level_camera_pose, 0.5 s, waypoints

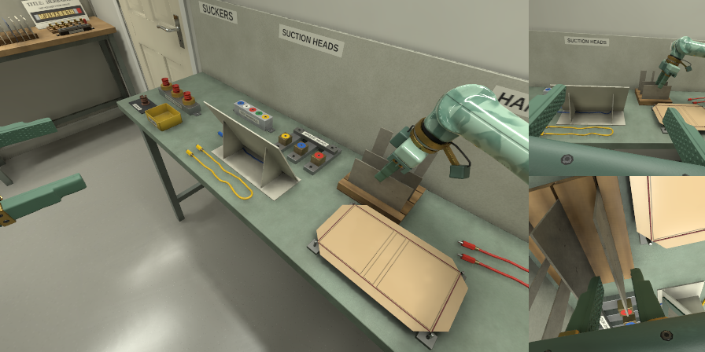R 288 422 434, -23 94 24, -72 0 -70, 32. L -269 214 254, 75 7 66, 64 17 -75, 110. Base. Camera 540, 0 71 71, 100 0 0
R572605358477594524428500430032 L433553313575507566564517425110 B500500500

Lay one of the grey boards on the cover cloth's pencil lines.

R572608358477594525428501430032
